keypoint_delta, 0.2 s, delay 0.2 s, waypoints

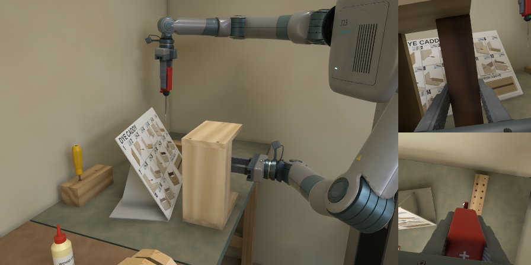R -152 203 1382, -4 100 2, 36 0 93, 42. L 62 403 958, -94 0 34, 34 0 94, 50. Base. Camera 538, 0 30 95, 100 0 0

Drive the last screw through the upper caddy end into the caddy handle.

R566456384502500509495500490 L499500499498501491504500511 B500500500
